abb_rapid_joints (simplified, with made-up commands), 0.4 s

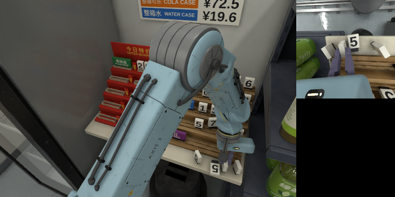R joints 18 44 -8 107 -23 53 -42, 456 -213 55, -33 -7 -94, -20 98 -1, 11. Torso joints 576. Base. Camera 78 -176 678, 63 36 -69, 41 -91 -11
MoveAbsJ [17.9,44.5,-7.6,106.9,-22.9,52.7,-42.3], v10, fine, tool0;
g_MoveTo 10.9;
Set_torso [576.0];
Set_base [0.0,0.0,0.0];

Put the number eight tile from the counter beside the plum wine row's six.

MoveAbsJ [14.4,40.8,-7.4,104.2,-22.3,61.9,-40.1], v150, fine, tool0;
g_MoveTo 7.0;
